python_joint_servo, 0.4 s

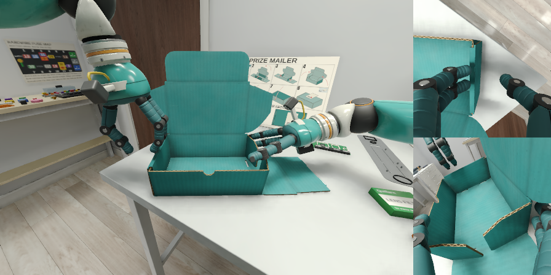R joints 43 48 -40 76 129 -59 24, 506 -123 64, 8 93 -36, 92 -21 -32, 126, tips 0 -82 142, 12 79 144, -12 79 145. L joints 72 46 -56 96 82 -90 -31, 471 109 101, 0 -15 -99, 4 99 -15, 40, tips 0 34 146, 12 -23 147, -12 -24 146. Torso joints 485. Base. Head -3 27. Camera 199 -4 252, 89 -5 -45, -5 -100 0
right.servo_j([0.752, 0.844, -0.695, 1.322, 2.259, -1.036, 0.427])
right.gripper.move(0.126)
right.move_thumb(0.000, -0.082, 0.142)
right.move_index(0.012, 0.079, 0.144)
right.move_middle(-0.012, 0.079, 0.145)
left.servo_j([1.256, 0.797, -0.979, 1.671, 1.429, -1.570, -0.540])
left.gripper.move(0.040)
left.move_thumb(0.000, 0.034, 0.146)
left.move_index(0.012, -0.023, 0.147)
left.move_middle(-0.012, -0.024, 0.146)
torso.move(0.485)
base.move(0.000, 0.000, 0.000)
head.move(-0.052, 0.471)

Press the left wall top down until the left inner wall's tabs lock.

right.servo_j([0.750, 0.842, -0.696, 1.320, 2.259, -1.037, 0.426])
right.move_middle(-0.012, 0.078, 0.144)
left.servo_j([1.240, 0.792, -0.987, 1.667, 1.417, -1.556, -0.545])
left.gripper.move(0.025)
left.move_thumb(0.000, 0.023, 0.146)
left.move_index(0.012, -0.021, 0.147)
left.move_middle(-0.012, -0.021, 0.147)
